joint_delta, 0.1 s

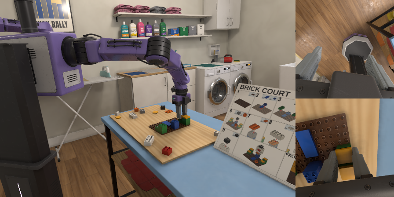R joints 96 95 56 89 69 73 -72, 360 -598 59, 0 0 -100, 72 -69 0, 31. L joints 153 49 37 102 -23 -102 65, 478 292 387, 0 0 -100, 0 -100 0, 94. Torso joints 816. Camera -641 -679 444, 93 25 -27, 24 -97 -6

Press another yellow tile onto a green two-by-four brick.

R497496491493510485496469
